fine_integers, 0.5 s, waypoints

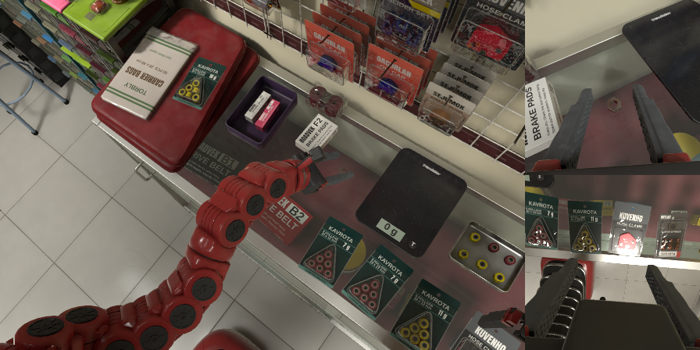R 621 -350 254, 0 0 -100, 0 -100 0, 80. L 779 47 62, 71 -31 -63, -40 -92 0, 46. Camera 454 -118 940, 21 31 -92, 61 -78 -13
62129,-35037,25376,-31404,26,36,8000,77900,4692,6222,26342,-5493,12558,4600

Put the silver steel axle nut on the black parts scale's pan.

62135,-35056,25372,-31413,26,19,8000,78729,4463,1403,26190,-5422,12671,4600
